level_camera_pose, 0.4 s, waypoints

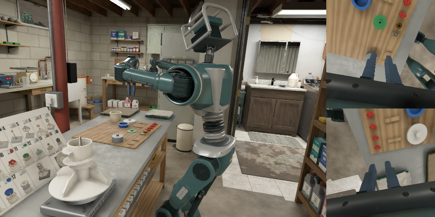R -65 221 1561, 0 100 0, -96 0 27, 20. L -194 220 1337, 0 100 -1, 97 0 -26, 20. Base. Camera 507, 1 22 97, 100 -5 0
R484555640500600500404500527020 L451555584500600499597500474020 B500500500

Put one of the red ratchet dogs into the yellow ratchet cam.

L451555584500600500597500474020 B503483471
